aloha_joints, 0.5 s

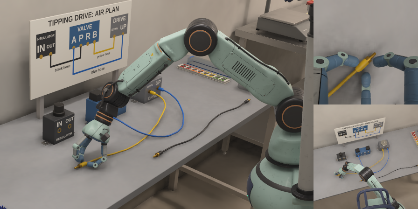R joints -6 44 86 -127 -34 140, 608 185 863, 25 49 -84, 96 -3 27, 30, tips 0 -23 133, 20 12 132, -20 12 133. Torso joints 268. Base. Camera 76 1590 1769, 19 -89 -41, -96 -25 9
[-0.109, 0.776, 1.501, -2.217, -0.590, 2.451, 0.21, 0.000, -0.023, 0.133, 0.020, 0.012, 0.132, -0.020, 0.012, 0.133, 0.268, 0.000, 0.000, 0.000]

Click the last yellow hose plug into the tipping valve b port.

[-0.111, 0.794, 1.496, -2.200, -0.581, 2.432, 0.15, 0.000, -0.018, 0.132, 0.016, 0.009, 0.132, -0.015, 0.009, 0.133, 0.268, 0.000, 0.000, 0.000]
